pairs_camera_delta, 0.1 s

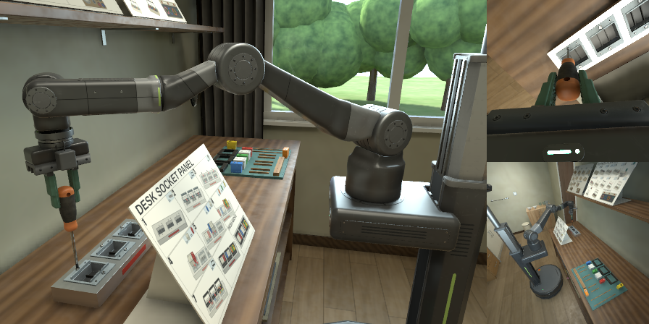R -378 79 771, 0 95 31, 66 -24 72, 31. Base. Camera 541, 0 -95 -32

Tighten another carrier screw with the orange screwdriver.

position x=+0 y=+2 z=+1 rotation rx=+0.1 ry=+25.4 rz=+8.5 grip=-9 | base forward=+0 left=+0 turn_left=+0.0
